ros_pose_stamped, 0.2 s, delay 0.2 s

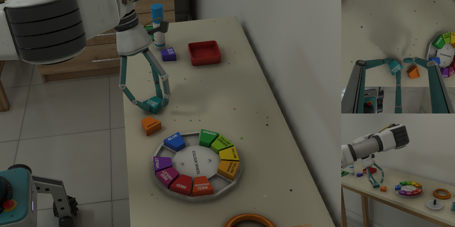R 573 -172 806, 21 -27 -94, -41 -90 17, 40, tips 0 -28 199, 21 12 198, -23 15 199. Camera 459 -1030 1513, 13 75 -65, 97 -22 -6
pose: {position: {x: 0.5734, y: -0.1725, z: 0.8058}, orientation: {x: 0.965, y: -0.195, z: 0.132, w: 0.113}}
gripper: {position: 0.0398}
thumb: {thumb_x: 0.0000, thumb_y: -0.0275, thumb_z: 0.1989}
index: {index_x: 0.0209, index_y: 0.0124, index_z: 0.1983}
middle: {middle_x: -0.0228, middle_y: 0.0146, middle_z: 0.1986}

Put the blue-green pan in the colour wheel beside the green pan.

pose: {position: {x: 0.5739, y: -0.1732, z: 0.8285}, orientation: {x: 0.964, y: -0.199, z: 0.132, w: 0.116}}
gripper: {position: 0.0230}
thumb: {thumb_x: 0.0000, thumb_y: -0.0239, thumb_z: 0.1985}
index: {index_x: 0.0192, index_y: 0.0110, index_z: 0.1982}
middle: {middle_x: -0.0188, middle_y: 0.0100, middle_z: 0.1982}
